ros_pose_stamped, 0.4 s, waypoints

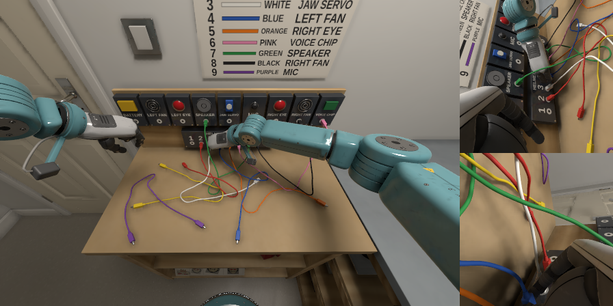R 640 40 53, 61 0 -79, 0 100 0, 0, tips 15 36 124, 16 58 125, 7 43 73. L 490 267 196, 34 24 -91, -58 81 0, 11, tips 15 -28 124, 15 -65 126, 7 -43 74. Base. Head 0 46. Camera 178 0 493, 70 0 -72, 0 -100 0
right_pose: {position: {x: 0.6402, y: 0.0397, z: 0.0530}, orientation: {x: -0.002, y: 0.946, z: 0.001, w: 0.325}}
right_gripper: {position: 0.0000}
right_thumb: {thumb_x: 0.0151, thumb_y: 0.0364, thumb_z: 0.1242}
right_index: {index_x: 0.0159, index_y: 0.0579, index_z: 0.1249}
right_middle: {middle_x: 0.0066, middle_y: 0.0435, middle_z: 0.0731}
left_pose: {position: {x: 0.4901, y: 0.2674, z: 0.1957}, orientation: {x: -0.298, y: 0.930, z: 0.063, w: 0.205}}
left_gripper: {position: 0.0110}
left_thumb: {thumb_x: 0.0153, thumb_y: -0.0282, thumb_z: 0.1241}
left_index: {index_x: 0.0154, index_y: -0.0650, index_z: 0.1256}
left_middle: {middle_x: 0.0065, middle_y: -0.0434, middle_z: 0.0742}
base: {forward: 0.0000, left: 0.0000, turn_left: 0.000}
head: {pan: 0.000, tilt: 0.801}

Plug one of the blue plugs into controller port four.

right_pose: {position: {x: 0.6399, y: 0.0399, z: 0.0530}, orientation: {x: -0.002, y: 0.946, z: 0.001, w: 0.325}}
right_thumb: {thumb_x: 0.0182, thumb_y: 0.0639, thumb_z: 0.1117}
right_index: {index_x: 0.0208, index_y: 0.0331, index_z: 0.1132}
right_middle: {middle_x: 0.0066, middle_y: 0.0434, middle_z: 0.0680}
left_pose: {position: {x: 0.4899, y: 0.2676, z: 0.1960}, orientation: {x: -0.298, y: 0.930, z: 0.063, w: 0.205}}
left_gripper: {position: 0.0109}
left_thumb: {thumb_x: 0.0152, thumb_y: -0.0287, thumb_z: 0.1248}
left_index: {index_x: 0.0150, index_y: -0.0649, index_z: 0.1257}
left_middle: {middle_x: 0.0065, middle_y: -0.0433, middle_z: 0.0742}
head: {pan: 0.002, tilt: 0.801}
